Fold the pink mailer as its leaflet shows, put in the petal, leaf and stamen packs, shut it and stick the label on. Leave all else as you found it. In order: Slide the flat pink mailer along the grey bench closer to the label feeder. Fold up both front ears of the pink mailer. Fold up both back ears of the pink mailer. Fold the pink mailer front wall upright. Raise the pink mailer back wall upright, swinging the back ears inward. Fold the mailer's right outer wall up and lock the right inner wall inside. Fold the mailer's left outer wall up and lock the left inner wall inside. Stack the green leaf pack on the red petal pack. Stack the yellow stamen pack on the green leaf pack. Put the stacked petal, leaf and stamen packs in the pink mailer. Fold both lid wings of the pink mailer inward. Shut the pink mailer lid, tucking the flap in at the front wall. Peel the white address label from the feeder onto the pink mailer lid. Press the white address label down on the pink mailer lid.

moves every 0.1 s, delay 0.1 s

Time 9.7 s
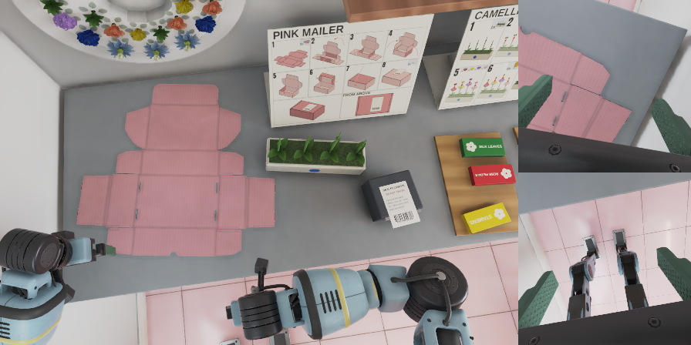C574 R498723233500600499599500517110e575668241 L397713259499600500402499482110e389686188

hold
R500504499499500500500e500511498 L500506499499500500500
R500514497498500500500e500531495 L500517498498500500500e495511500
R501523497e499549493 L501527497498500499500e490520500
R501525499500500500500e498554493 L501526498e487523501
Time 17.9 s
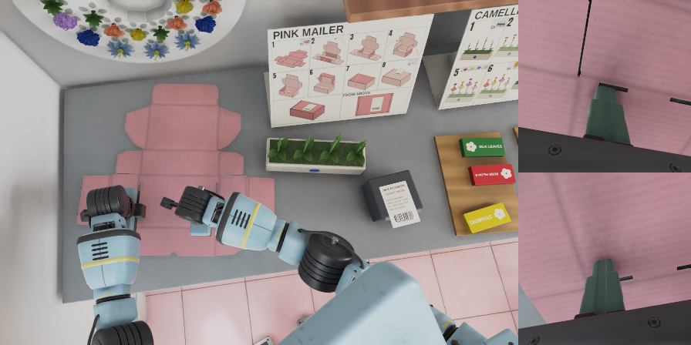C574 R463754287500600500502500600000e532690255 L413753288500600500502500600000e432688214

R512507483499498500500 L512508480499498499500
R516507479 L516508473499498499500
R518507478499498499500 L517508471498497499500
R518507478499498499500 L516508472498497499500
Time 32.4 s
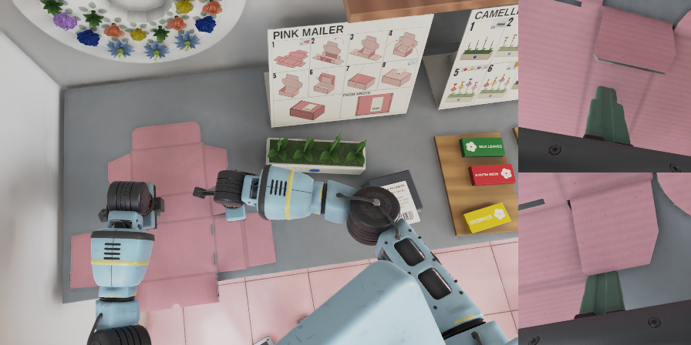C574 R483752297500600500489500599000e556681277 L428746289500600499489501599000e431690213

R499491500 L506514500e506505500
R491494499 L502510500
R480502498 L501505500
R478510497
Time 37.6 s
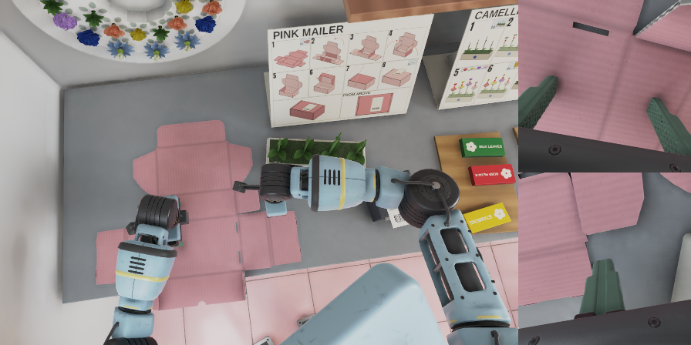C574 R508743298500600500489500599000e583677284 L440753283499600500489500599100e432699206

R500500501
hold
L504506499
L510506499
L516506499
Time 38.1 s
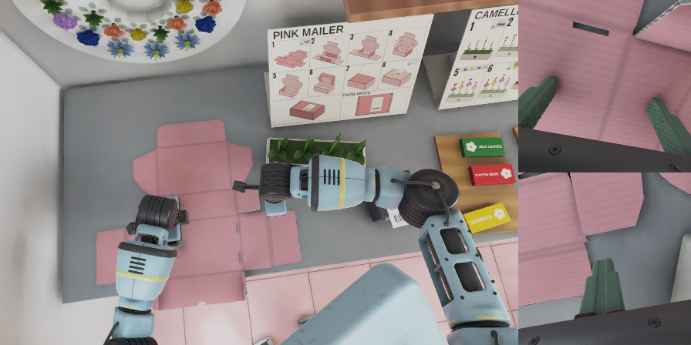C574 R508743298500600500489500599000e582677284 L440753283499600500489500599100e432699206

L519506499
L517506499
L511506499
hold
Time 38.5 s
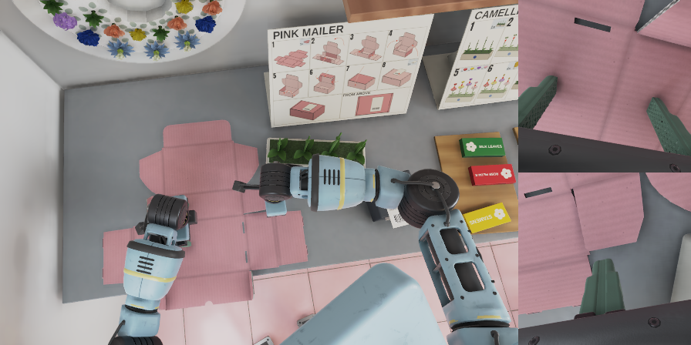C574 R508743298500600500489500599000e582677284 L446753283499600500489500599100e435700207

hold
hold
R502512502
R505523503
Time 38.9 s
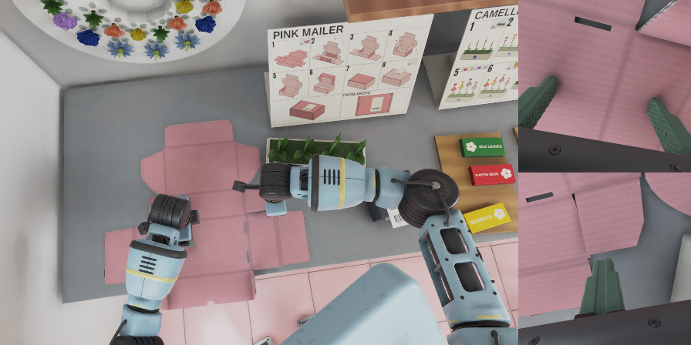C574 R508743298500600500489500599000e582677284 L447753283499600500489500599100e435700207

R505525502
R503519502
R502516501
R501512500
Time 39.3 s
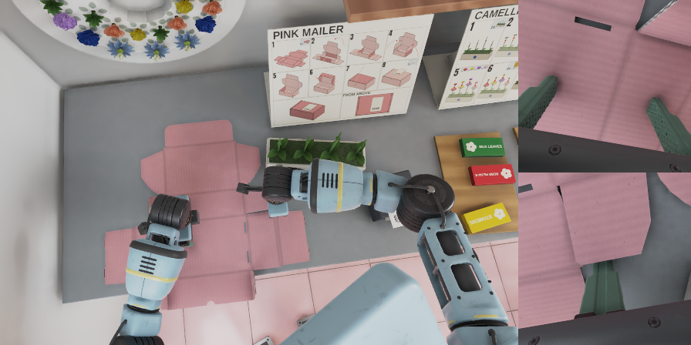C574 R510753299500600500489500599000e583681283 L447753283499600500489500599100e435700207

R500507500
hold
hold
R498497500
R495488500
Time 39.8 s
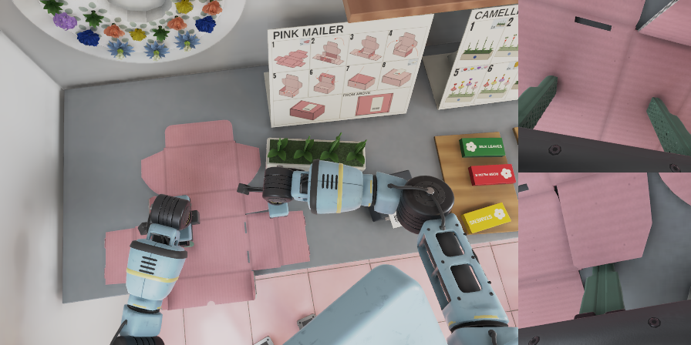C574 R510754299500600500489500599000e583682283 L447753282499600500489500599100e435700207

R492484501
R491488500
R488486499
R483481499e487489503
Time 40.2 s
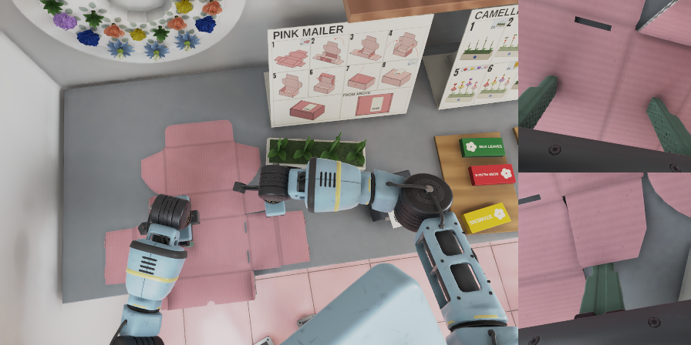C574 R507749299500600500489500599000e581680283 L447753282499600500489500599100e435701207

R478481498e482488502 Le497500499
R475484498
R472491497
R471499497
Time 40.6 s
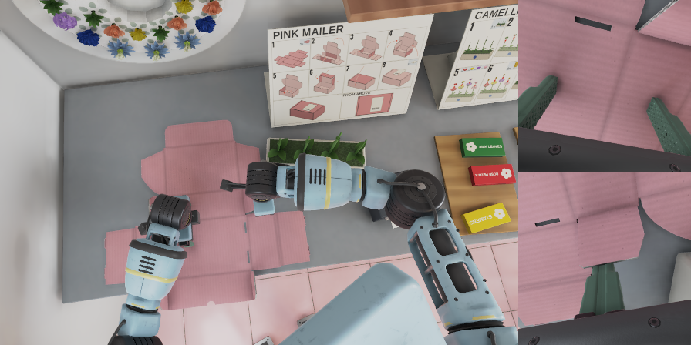C574 R499741298500600500489500599000e574676284 L447753283499600500489500599100e434700207

R470508497
R470515497
R475521497
R480523497
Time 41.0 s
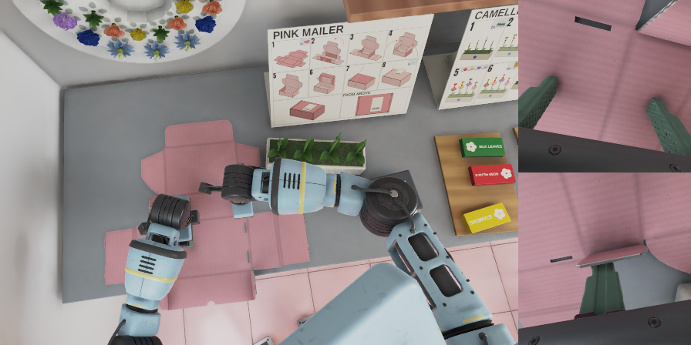C574 R486743297500600500489500599000e560677280 L447753283499600500489500599100e434700207

R488521499
R495517500
R499511500
R500507501
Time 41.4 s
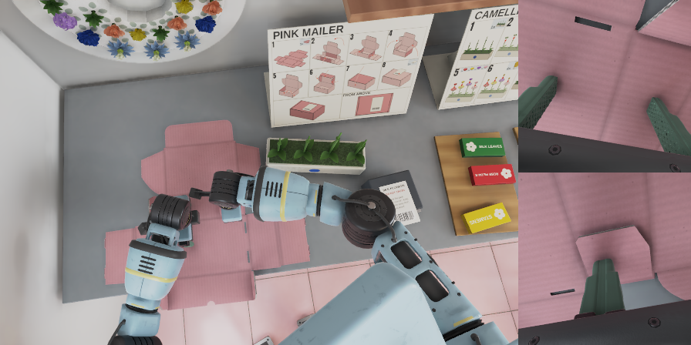C574 R480752296500600500489500599000e553681275 L447753283499600500489500599100e434700207

hold
hold
L499495500500500499460
R500507501 L497482501500501499460
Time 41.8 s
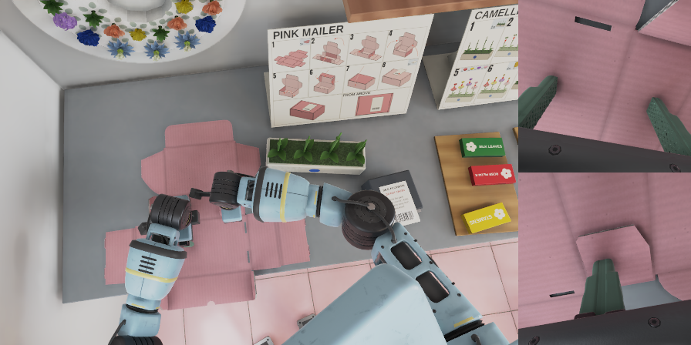C574 R480752296500600500489500599000e553681275 L448753282499600500489500599100e434700207

L492467503500500500460
L488461504500500500460
L478466506500500499460
L467475508500500500460
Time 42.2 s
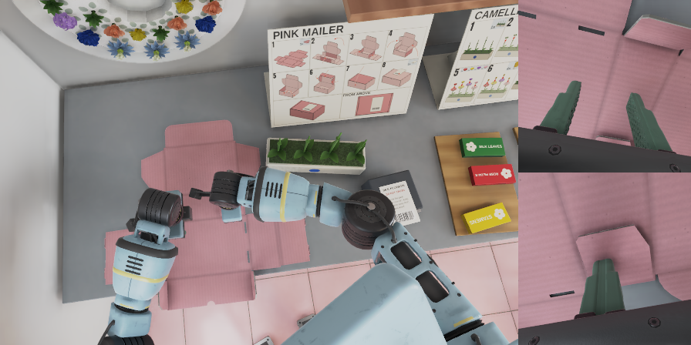C574 R480752296500600500489500599000e553681275 L444739283500600500489500599044e431696208

L460484509499500500463
L456491508
L455499507500500500500
L459506504
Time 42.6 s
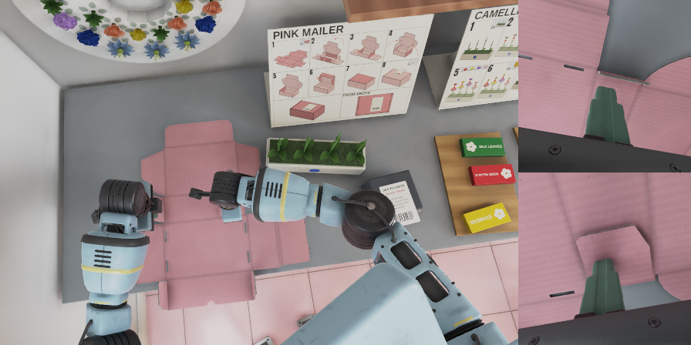C574 R480752296500600500489500599000e553681275 L426732286500600499489501599000e426687211

L475515502
L494521502
L509517502
L516508503
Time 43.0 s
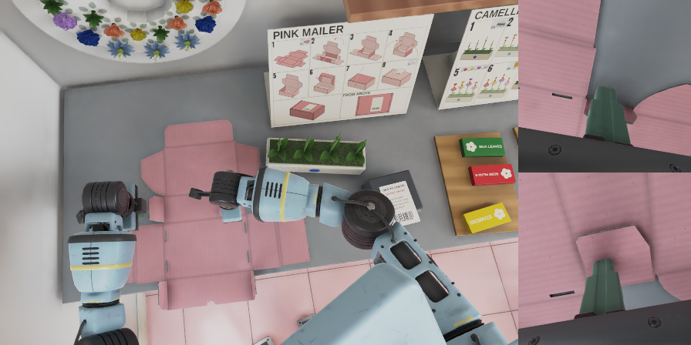C574 R480752296500600500489500599000e553681275 L418739287500600499489501599000e426686211

L520504503
L521504503
L524509504
L527516504
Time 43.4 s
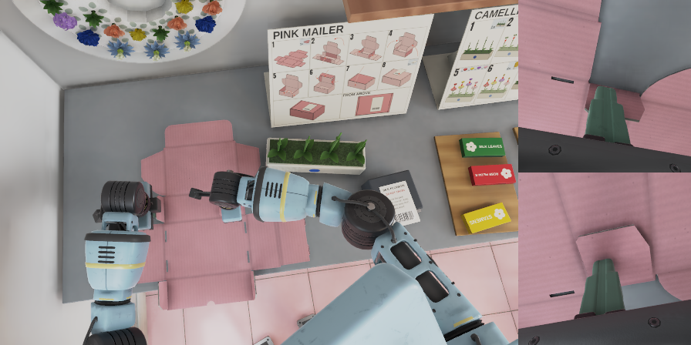C574 R480752296500600500489500599000e553681275 L427740288500600500489500599000e429688212

L525521503
L520522503
L513520501
L506516501
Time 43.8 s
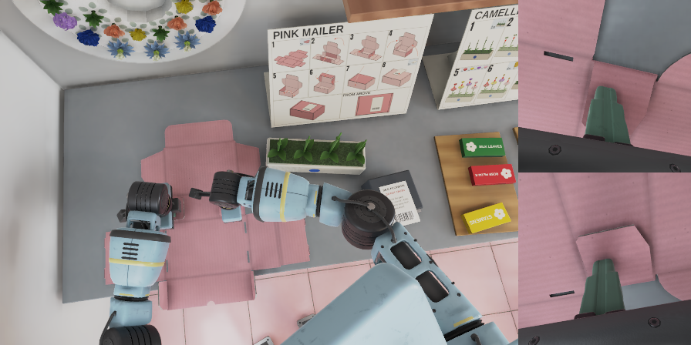C574 R480752296500600500489500599000e553681275 L437749289500600500489500599000e434693213

L501510501
R502505500 L498503501
R508492501 L491490500
R516477501e520487514 L483477499
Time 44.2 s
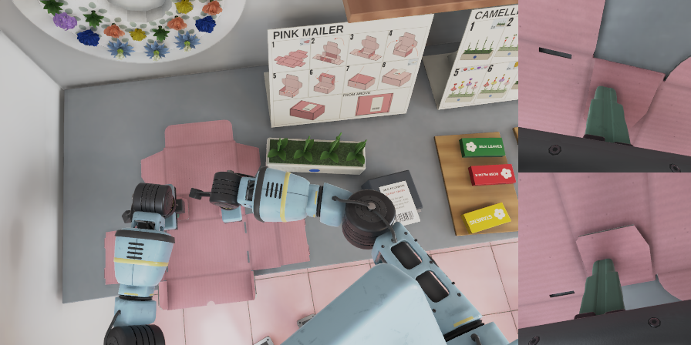C574 R481752296500600500489500599000e553681275 L438751289500600499489501599000e436694213

R519473503 L479475498
R522481502 L477482497
R529487503 L469488496
R535488505 L462489497
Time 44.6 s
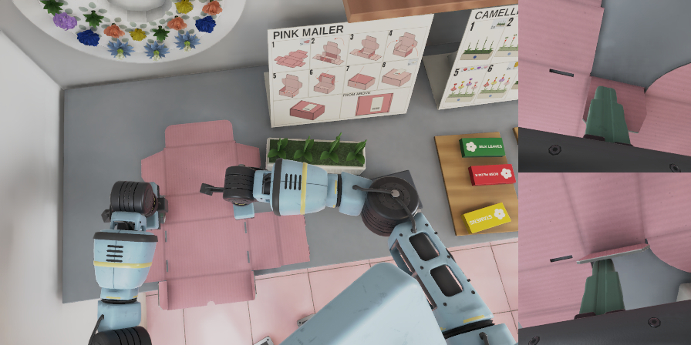C574 R490742297500600500489500599000e563677281 L428742288500600500489500599000e430690212

R534494504 L465494497
R526499503 L474499497
R514501501 L485501498
hold
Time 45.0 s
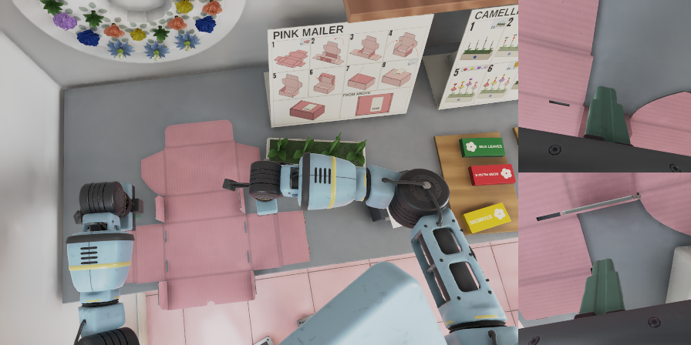C574 R503740299500600500489500599000e577676284 L414740287500600499489501599000e426686211

R500501500
hold
hold
hold
R499498487 L505491502
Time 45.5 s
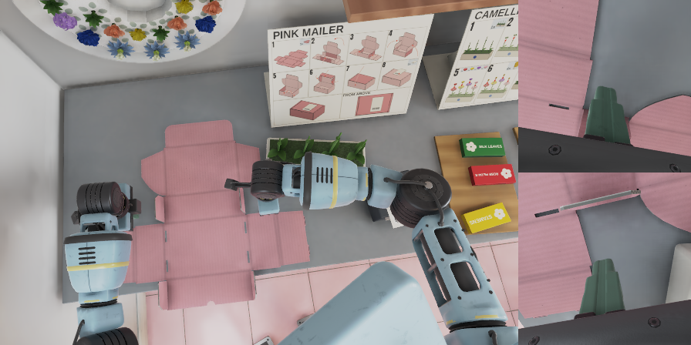C574 R503740299500600500489500599000e578676284 L414740287500600500489500599000e426685211

R497496473500500500540e500498501 L512482505500500500540
R493495462500500500540 L522476508500500500540
R488495455500500500540 L531478509500500500540
R480496455500500500540 L539487508500500500540
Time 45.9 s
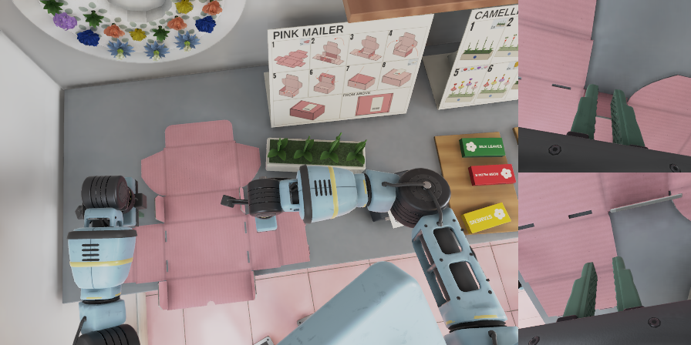C574 R501738286500600500489500599026e578676284 L421732290500600500489500599023e427684213

R472497459500501500526 L542499505500500500540
R467498462 L539512504500500500540
R465499463500500500531e462501488 L534522503500500500540
R468502462503500501500 L525525502
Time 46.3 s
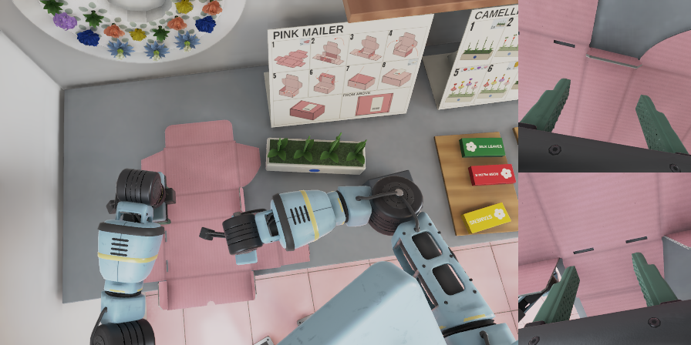C574 R488737268500600500490500599067e565678281 L438733292500600500489500599081e433686216

R471505461505500501500 L516522501
R475509458507500501500 L508513501
R480511459509500502500
R484511464508500502500
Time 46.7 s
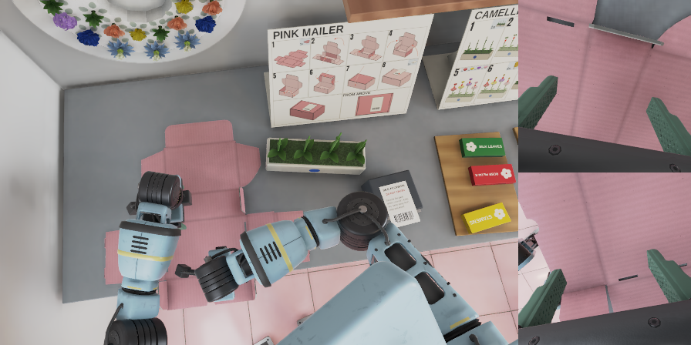C574 R475740250499600509490491599091e549680274 L444741293500600500489500599099e438690216

R488509473506500501500
R494505486504500500500
R498502496
hold
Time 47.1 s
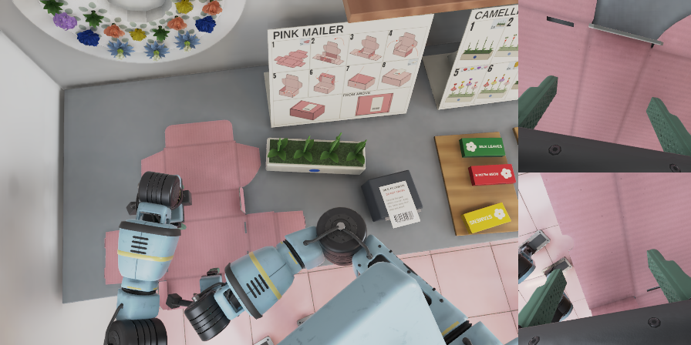C574 R471743240499598518490482598091e540682267 L444741293500600500489500599099e438690216

R500500500
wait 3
R501500499
hold
R500500500
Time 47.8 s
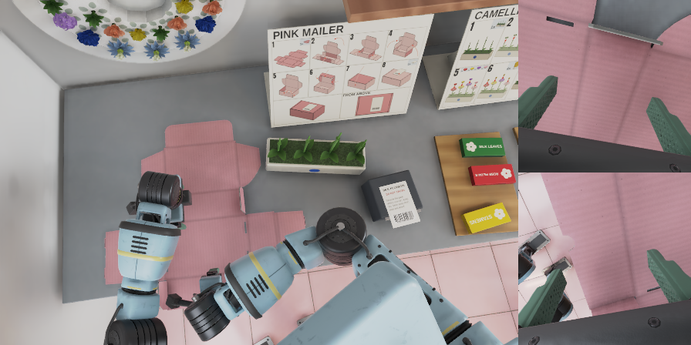C574 R471743240499598517490483598091e540682266 L444741293500600500489500599099e438690216

hold
hold
R500512500 L502510500
R500524499e501508497 L505520500
R500528499 L506525499
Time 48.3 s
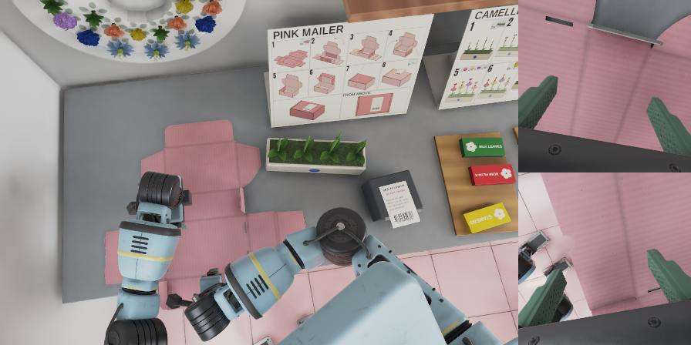C574 R471745240499598517490483598091e540683266 L444742293500600500489500599099e438691216

R499525500 L505523500
R500516499 L503518500
L501512500
L500510500
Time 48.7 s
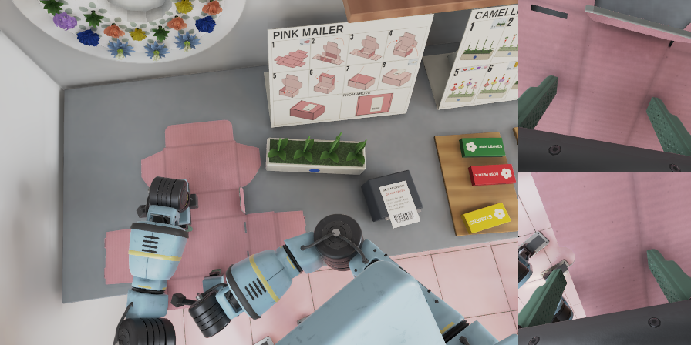C574 R471755240499598517490483598091e540688264 L447752293500600500489500599099e441694216

R500500501 L500510500
R499500506 L500510500
R498499512
R498493511
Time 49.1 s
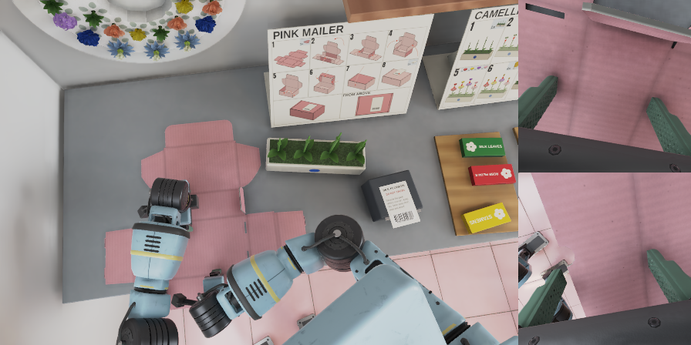C574 R471755241498598518490482598091e540687264 L446753293499600500489500599099e442694216

R499485506
R499480507498500500500
R498479510496500500500
R498479514495500499500
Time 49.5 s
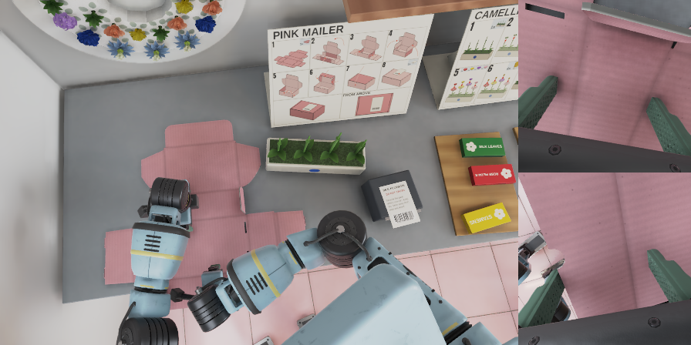C574 R471750243498599516489484598092e541685266 L446753293500600499489501599099e442694217

R497480518495500499492
R497483518495501500500
R498487516494501500477
R498490513495500499500
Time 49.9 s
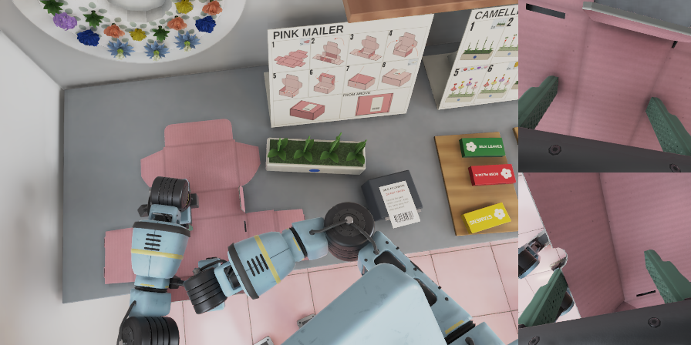C574 R470742248499600506489494599085e543682270 L446753293499600499489500599098e442693217

R498493512496500499460
R499501508498501500460
R499508505500501500460
R500510502501500500474e500500499
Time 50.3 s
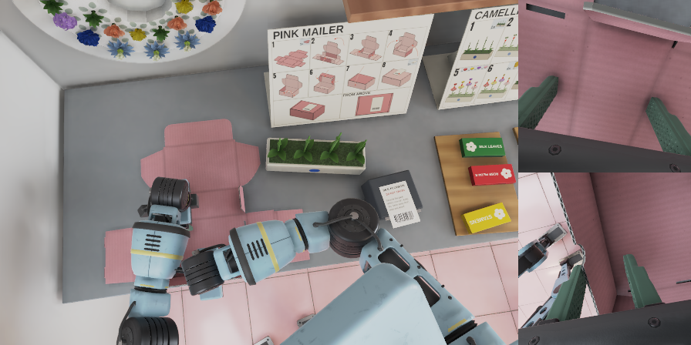C574 R470739251500600499489501599035e544681271 L446753293499600500489500599098e442694217

R500508502
R500504502
hold
hold
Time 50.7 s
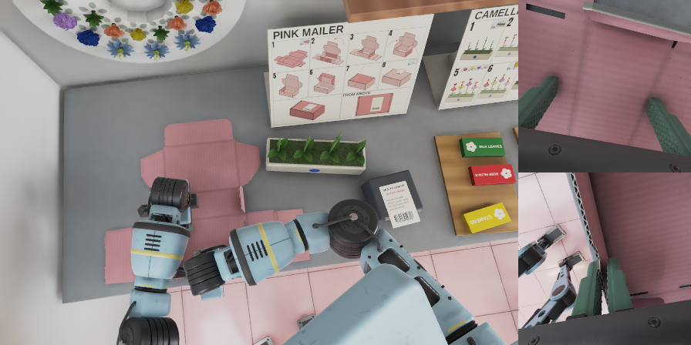C574 R470741251500600500489500599008e544681270 L446753293499600500489500599098e442693217

R499501502500500500492
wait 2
R500505501
R500507501
R500508501
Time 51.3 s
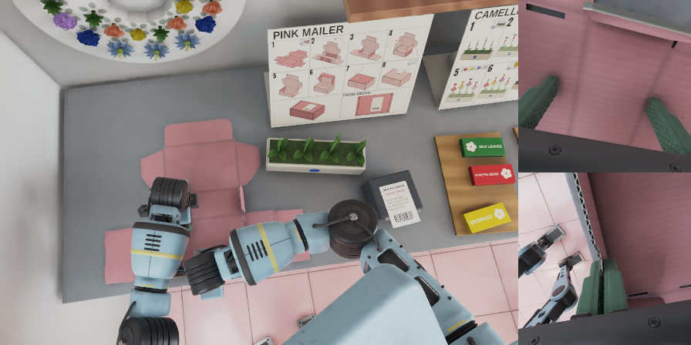C574 R470742251500600500489500599003e544681270 L446753293499600500489500599098e442693217

hold
hold
L501499498
L499488498
L490477499e484493497
